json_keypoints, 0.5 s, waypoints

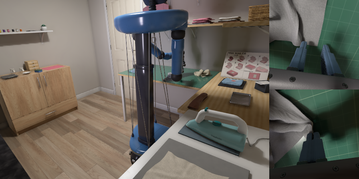R 391 -94 832, 12 0 -99, -9 -100 -1, 2. L 652 6 850, 3 0 -100, 100 0 3, 32. Base. Camera -1204 -838 1380, 70 62 -36, 64 -76 -6
{"right": {"points": [377.3, -94.5, 951.1, 392.4, -83.5, 832.1, 390.5, -105.5, 831.9]}, "left": {"points": [648.2, 6.0, 969.5, 678.1, 5.8, 850.4, 625.6, 6.0, 848.8]}, "base": [0.0, 0.0, 0.000]}

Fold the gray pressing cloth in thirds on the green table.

{"right": {"points": [377.2, -94.5, 950.3, 392.5, -81.8, 831.2, 390.3, -107.3, 831.0]}, "left": {"points": [657.1, 7.1, 933.5, 679.6, 7.0, 812.7, 627.2, 7.3, 814.4]}, "base": [0.1, 0.2, 0.000]}
